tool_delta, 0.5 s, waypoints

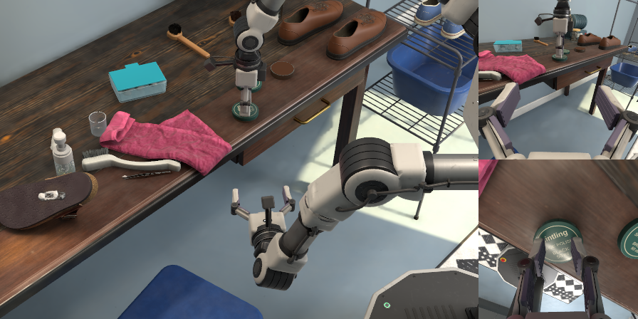R 49 1215 1474, 0 100 0, 6 0 100, 36. L 77 1159 1117, -10 0 99, 99 0 10, 96. Camera 1249, 2 69 72, 100 -3 0

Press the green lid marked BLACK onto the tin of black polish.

R499499517500500500499 L499499499500500500500
